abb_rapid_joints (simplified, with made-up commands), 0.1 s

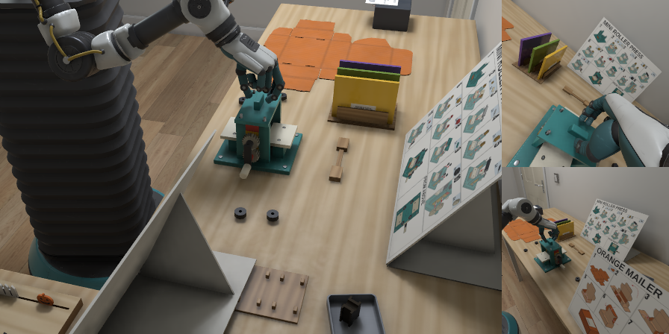R joints 17 18 103 9 -82 17, 520 -346 147, 2 2 -100, 97 -25 2, 29, tips 15 24 124, 24 69 126, 6 69 125, -10 40 66, -21 40 59. Torso joints 428. Base. Camera 522 -1340 720, -2 79 -61, 100 1 -1
MoveAbsJ [17.3,18.3,102.7,9.1,-82.5,17.3], v10, fine, tool0;
g_MoveTo 29.4;
Set_thumb [14.8,24.4,124.3];
Set_index [23.6,68.5,125.8];
Set_middle [6.3,69.0,125.3];
Set_ring [-10.0,40.3,65.8];
Set_little [-21.2,39.6,58.9];
Set_torso [427.6];
Set_base [0.0,0.0,0.0];

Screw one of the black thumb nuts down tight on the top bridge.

MoveAbsJ [18.2,18.2,106.1,11.1,-86.0,14.1], v150, fine, tool0;
g_MoveTo 29.7;
Set_thumb [14.9,24.0,124.2];
Set_index [23.6,68.9,125.8];
Set_middle [6.3,69.3,125.3];
Set_ring [-10.1,40.3,65.7];
Set_little [-20.9,39.6,59.0];
Set_base [0.1,-0.2,0.0];
